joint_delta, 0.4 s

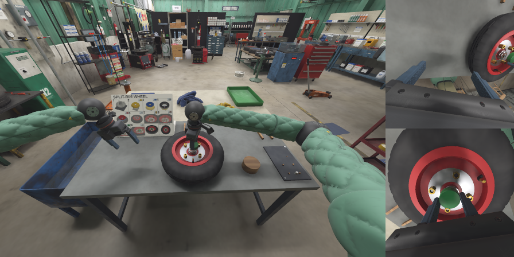R joints 72 35 -78 119 -104 98 12, 632 -31 922, 2 0 -100, -94 35 -1, 48. L joints 74 72 -76 126 -83 76 48, 603 303 968, 0 -34 -94, -6 -94 34, 110. Torso joints 656. Base. Camera 148 0 1426, 77 -4 -63, -5 -100 0

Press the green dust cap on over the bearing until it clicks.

R498487495490500502504490 B500500500
